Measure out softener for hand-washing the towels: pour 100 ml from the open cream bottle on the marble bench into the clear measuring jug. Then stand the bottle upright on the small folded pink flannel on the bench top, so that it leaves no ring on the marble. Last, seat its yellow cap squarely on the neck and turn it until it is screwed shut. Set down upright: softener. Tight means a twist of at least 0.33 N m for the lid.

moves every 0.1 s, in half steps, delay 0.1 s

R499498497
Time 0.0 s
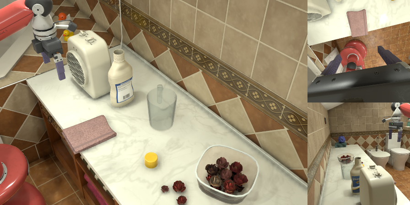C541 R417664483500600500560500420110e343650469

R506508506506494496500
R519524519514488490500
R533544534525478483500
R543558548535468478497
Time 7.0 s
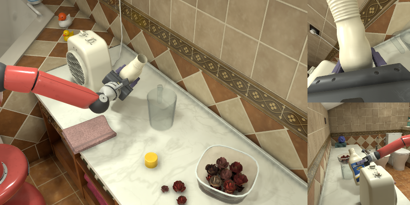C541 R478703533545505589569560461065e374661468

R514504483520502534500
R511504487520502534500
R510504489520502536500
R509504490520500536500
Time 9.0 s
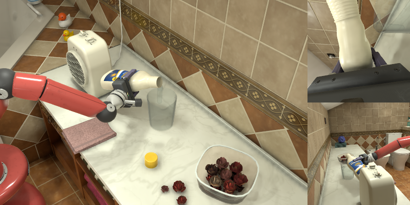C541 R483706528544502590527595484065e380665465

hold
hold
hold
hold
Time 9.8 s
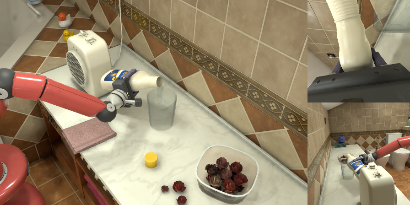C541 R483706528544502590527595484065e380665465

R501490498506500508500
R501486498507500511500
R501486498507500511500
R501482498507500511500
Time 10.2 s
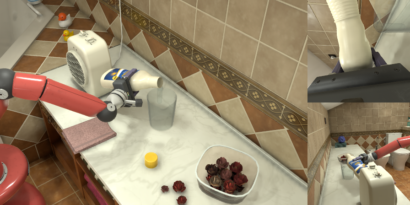C541 R484704528544502590522597488065e380665465

R501482498507500511500
hold
R498492499
hold
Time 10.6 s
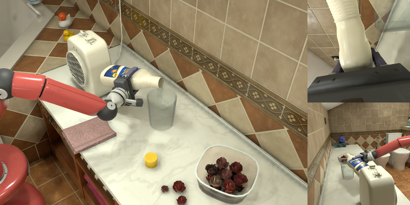C541 R484703527544501590518598490065e379665465

hold
hold
hold
hold
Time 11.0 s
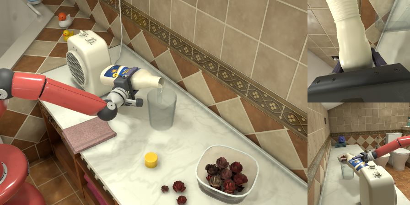C541 R484703527544501590518598490065e379665465

hold
hold
hold
hold
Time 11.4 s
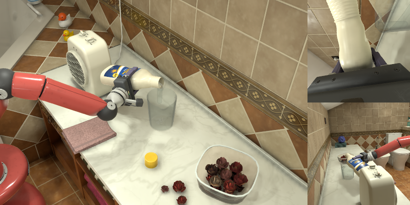C541 R484703527544501590518598490065e379665465

hold
hold
hold
hold
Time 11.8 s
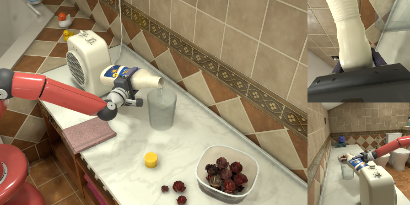C541 R484703527544501590518598490065e379665465

hold
hold
hold
R500486500504500508500
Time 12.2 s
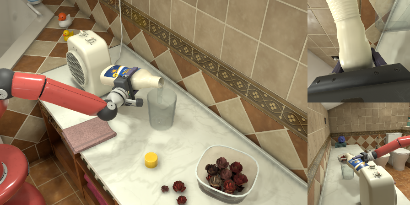C541 R484703527544501590518598490065e379665465

R501480498507500511500
R501482498
hold
hold
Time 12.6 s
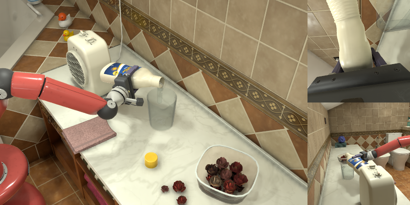C541 R485701527544501590514599492065e379665465

hold
hold
hold
hold
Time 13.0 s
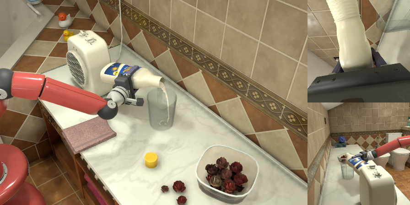C541 R485701527544501590514599492065e379665465

hold
hold
hold
hold
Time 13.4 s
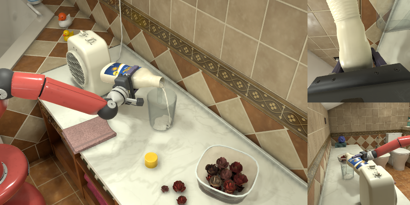C541 R485701527544501590514599492065e379665465

hold
hold
hold
hold
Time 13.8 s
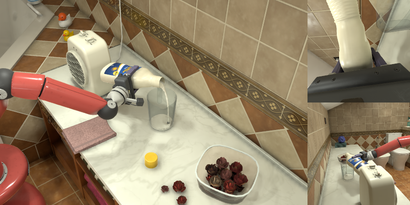C541 R485701527544501590514599492065e379665465

hold
hold
hold
hold
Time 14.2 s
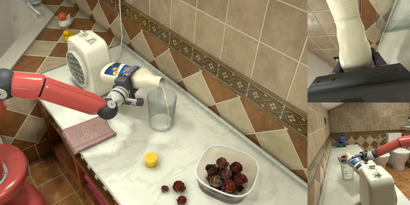C541 R485701527544501590514599492065e379665465

hold
hold
hold
hold
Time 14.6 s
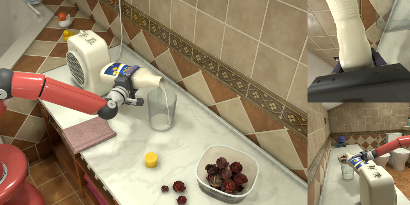C541 R485701527544501590514599492065e379665465

hold
hold
hold
hold
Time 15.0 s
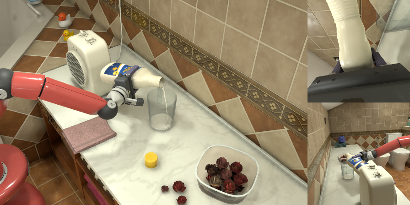C541 R485701527544501590514599492065e379665465

hold
hold
hold
hold
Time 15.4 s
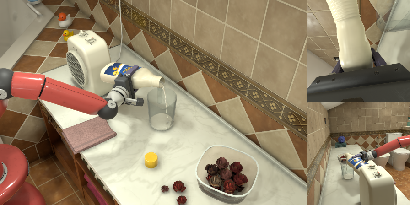C541 R485701527544501590514599492065e379665465

hold
hold
hold
hold
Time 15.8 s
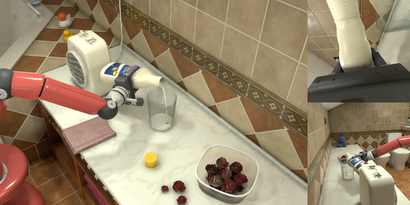C541 R485701527544501590514599492065e379665465

R498492499503500505500
R498488499
hold
R498492499503500503500
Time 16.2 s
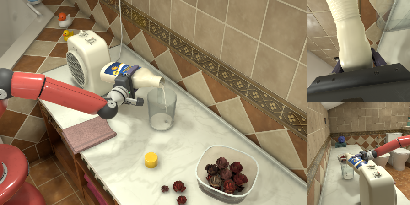C541 R485700527544501590513599492065e379664465

hold
hold
hold
hold
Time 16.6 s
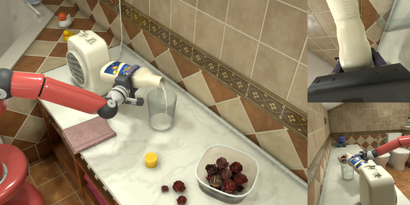C541 R485700527544501590512599493065e379664465

hold
hold
hold
hold
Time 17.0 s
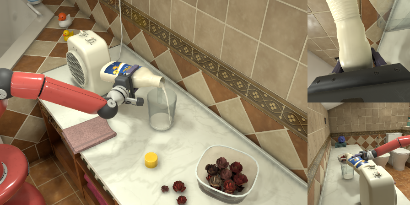C541 R485700527544501590512599493065e379664465

hold
hold
hold
hold
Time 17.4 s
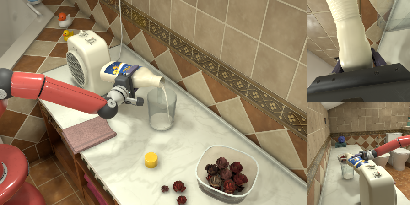C541 R485700527544501590512599493065e379664465

hold
hold
hold
hold
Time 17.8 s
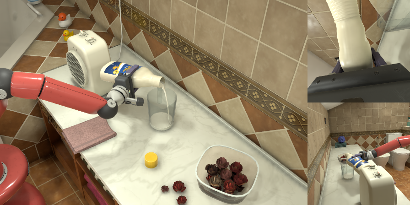C541 R485700527544501590512599493065e379664465

hold
hold
hold
hold
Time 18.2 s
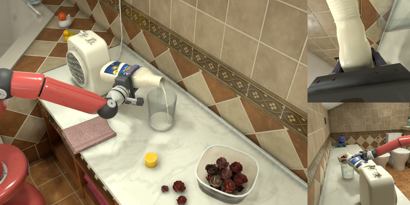C541 R485700527544501590512599493065e379664465

hold
R497496501502500501500
R496504501499500496500
R493514502495500490500
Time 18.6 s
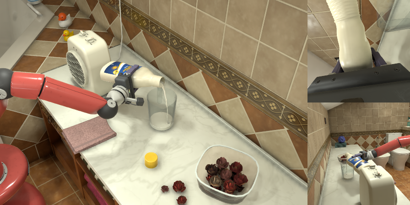C541 R484700527544501590514599492065e379664465

R492518504494500487500
R492516504495500490500
R492512504495500490500
R493508502495500490500
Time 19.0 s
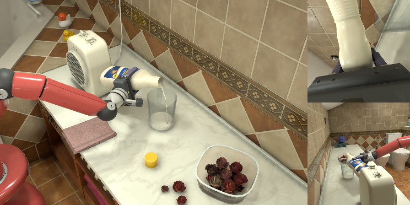C541 R483705528544502590523596487065e380665465

hold
R496498499
hold
hold
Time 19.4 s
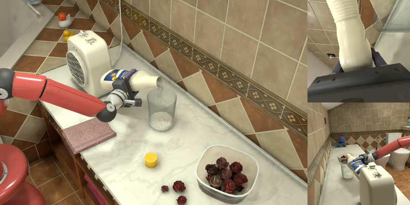C541 R483706528544502590526595485065e379665465

R498494499502500501500
hold
hold
hold
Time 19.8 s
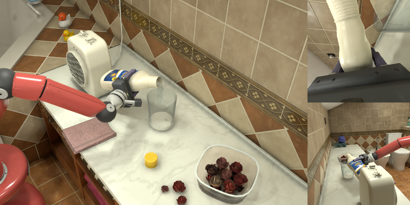C541 R483706528544502590527595485065e380665465

hold
hold
hold
R497494501
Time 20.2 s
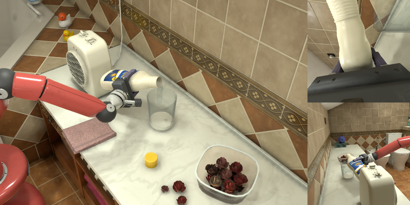C541 R483706528544502590527595485065e380665465

hold
hold
R496500501497500495500
R493504502492500485500
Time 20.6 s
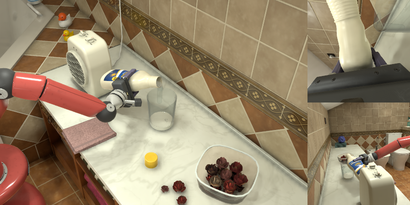C541 R483706528544502590528594484065e379665465

R489498503487500477500
R487490502484500472500
R482486496485498468500
R478490489485498468500
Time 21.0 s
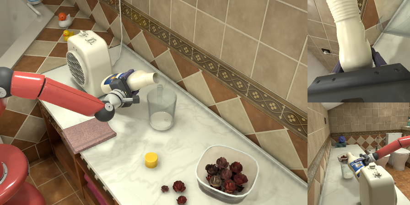C541 R481706528545504589547584473065e377663466

R475492479483496467500
R473494474483494467500
R473496468484494465500
R468496464486494466500
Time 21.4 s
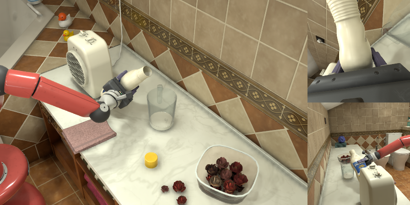C541 R475705523543505590568565465065e373661465

R462496462486496466500
R458496461483496467500
R449490456483496467500
R440486453484498465500
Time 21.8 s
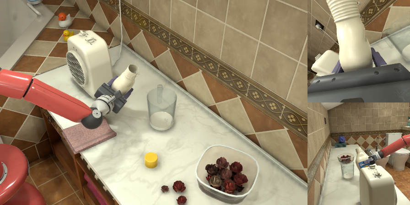C541 R468705516541506591581544460065e367658463

R424482448484502465500
R411478443483506467500
R403476443485508470500
R404480445486508472500
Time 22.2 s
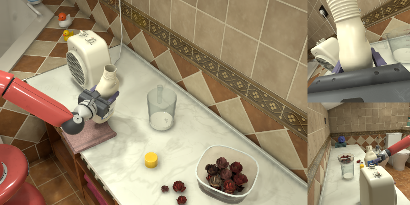C541 R452702505545507589587518454065e349651462

R423502458490506480500
R447524470494504485500
R473536487
R491534495499500497500
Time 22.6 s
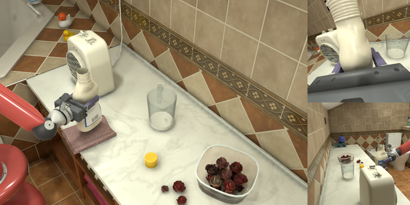C541 R438705498550507586586502450065e340649463

R498524499
R499514497
R498506499
R498504499
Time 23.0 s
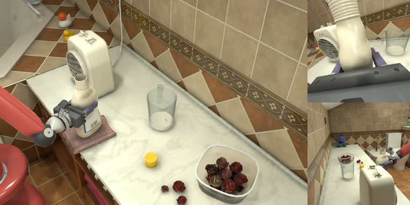C541 R438710497550507586587502450065e343650462

R498500499501500498500
hold
hold
R501488498
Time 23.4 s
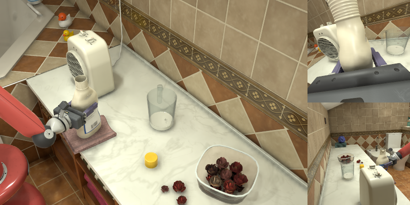C541 R438710497550507586587501450065e344650462

R501478496501504498500
R502476488499514497500
R504484480500524500500
R506490475500530500500
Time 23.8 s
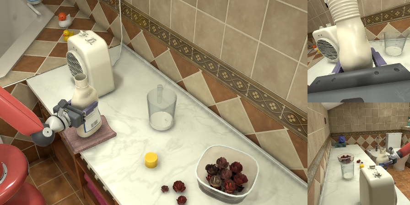C541 R438707495558507581582500442065e338649463

R506496475500530500500
R502502482500522500500
R501510490502514501500
R501510496
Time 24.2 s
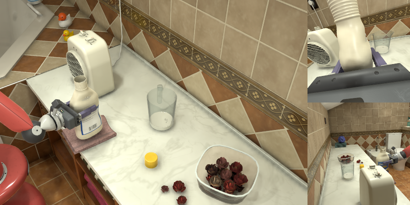C541 R439708491570507571571500430065e333649464

R499508497
R498502499
R498504499498500499536
hold
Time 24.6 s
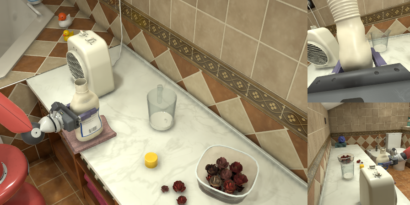C541 R440710491571507570570501429065e334649464

R498502499500500500500
hold
hold
hold
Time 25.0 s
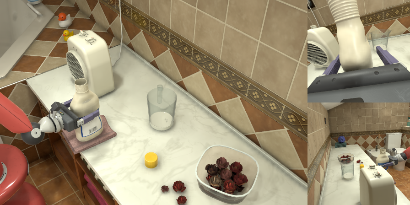C541 R439710491571507570570500429101e334649464

hold
hold
hold
hold
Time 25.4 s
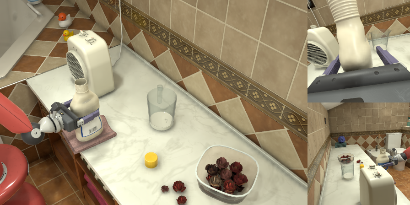C541 R439710491571507570570500429101e334649464

R501500498
hold
hold
hold
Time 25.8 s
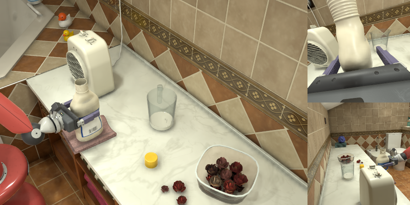C541 R440711491571507570570500429101e335649464

R494476494494500504500
R487452487491500510500
R479422480484500516500
R476408475479500520500
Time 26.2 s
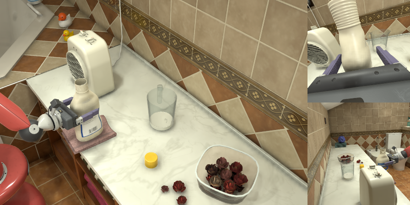C541 R437702489570516570571501429101e324648466

R474398470476500522500
R474400470478500522500e442508523
R478404476477502524500
R484412484477504526496
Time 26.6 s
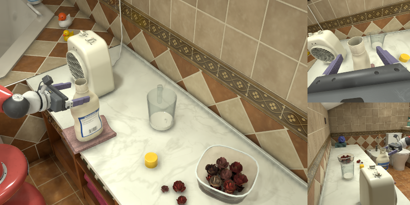C541 R432684484566535566571500429101e311650470

R494426494476506528500
R503444503475508530491
R518472521475512530500
R532496538477516530494
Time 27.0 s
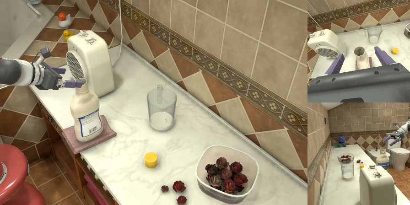C541 R432670484560559555567501426092e314649471

R539510547480516529500
R543516548480518529493
R546522551481520527500
R550526554481522525491
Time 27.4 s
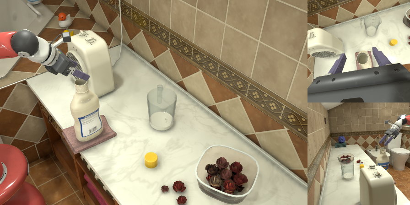C541 R441673494549579535555503417079e328648469

R557536559482526522500
R564548561486530517491
R571560559492530506500
R572568551496530494493
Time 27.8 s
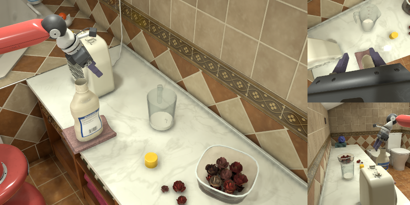C541 R455682507544588518538500407061e349651468

R567574541501530484500
R562576535504528476493
R562574529507526471500
R563572527509524467495
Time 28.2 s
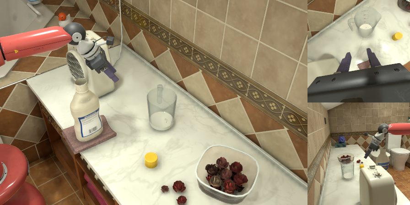C541 R467696514557582510521497402047e356653471

R560566524507522465500
R557562525507518465500
R553550524506512462500
R549540523506506462497e521514538
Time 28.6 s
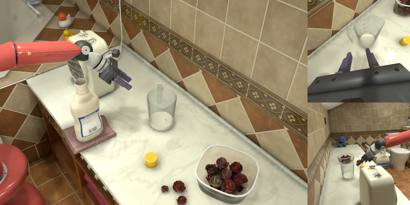C541 R481711521578563503505499400042e361656477

R542528520506502464500e517514539
R537524514504502468500e516514541
R532518513502500469500
R530516512501498471500
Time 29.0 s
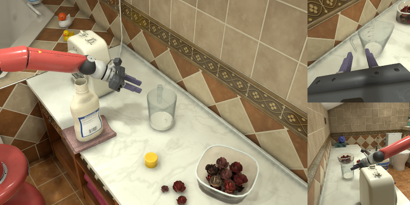C541 R488716525589546504504500400039e364658486

R535516516502498467500
R538518519503498465497
R535516522502498467500
R526510517503498472500
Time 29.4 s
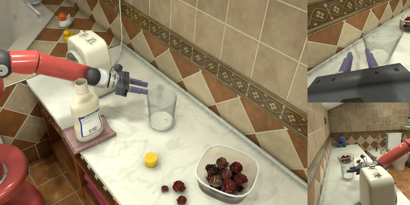C541 R496720529597525505505500400036e372664490

R519506513503498478500
R513504506501498484500
R508502502
hold
